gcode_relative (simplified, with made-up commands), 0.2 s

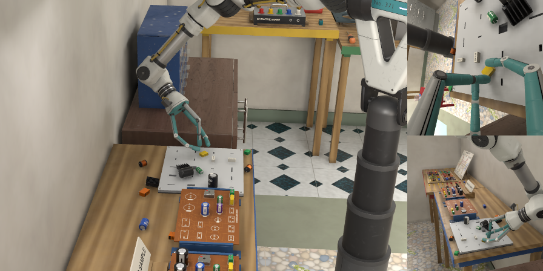R 208 -530 43, -7 79 -60, 6 -60 -80, 39, tips 0 24 184, 23 14 199, -23 14 200. Base. Camera 1498 844 1033, -61 -65 -45, -74 67 2

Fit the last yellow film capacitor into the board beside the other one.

G91 G1 X0.3 Y-0.6 Z-11.9
